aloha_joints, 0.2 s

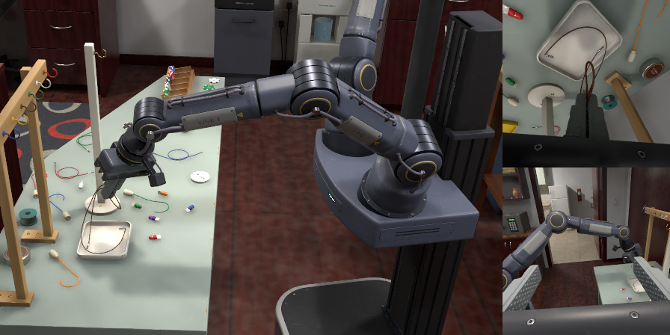R joints -31 -21 -50 100 51 91 85, 319 -251 451, 28 96 -7, 96 -28 2, 110. L joints -1 53 6 54 -12 50 -59, 721 152 131, 41 -26 -87, 84 48 25, 1. Torso joints 457. Camera 713 1367 924, -21 -83 -52, -98 21 5
[-0.014, 0.925, 0.098, 0.937, -0.206, 0.869, -1.028, 0.01, -0.541, -0.358, -0.872, 1.749, 0.895, 1.596, 1.489, 1.00, 0.457]

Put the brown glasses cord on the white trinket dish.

[0.019, 0.930, 0.139, 0.977, -0.249, 0.826, -1.213, 0.00, -0.541, -0.358, -0.871, 1.749, 0.895, 1.595, 1.489, 1.00, 0.457]
